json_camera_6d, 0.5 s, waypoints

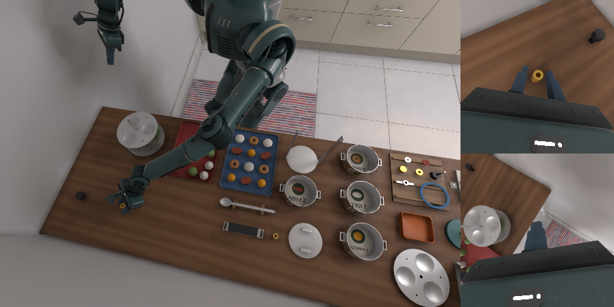R -465 -359 808, -37 59 71, -53 -77 36, 0. L -414 205 809, -56 62 55, -53 -78 34, 36. Base. Camera 833, -6 -37 -93
{"right": {"position": [-0.465, -0.359, 0.808], "rotation": [-0.762, 0.245, -0.600, -0.530, -0.768, 0.360], "gripper": 0.000}, "left": {"position": [-0.414, 0.205, 0.809], "rotation": [-0.639, 0.099, -0.763, -0.528, -0.778, 0.341], "gripper": 0.036}, "base": [0.000, 0.000, 0.000]}

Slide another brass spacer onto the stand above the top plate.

{"right": {"position": [-0.465, -0.359, 0.808], "rotation": [-0.761, 0.245, -0.600, -0.530, -0.768, 0.360], "gripper": 0.000}, "left": {"position": [-0.414, 0.206, 0.813], "rotation": [-0.639, 0.099, -0.763, -0.528, -0.778, 0.342], "gripper": 0.012}, "base": [0.000, 0.000, 0.000]}
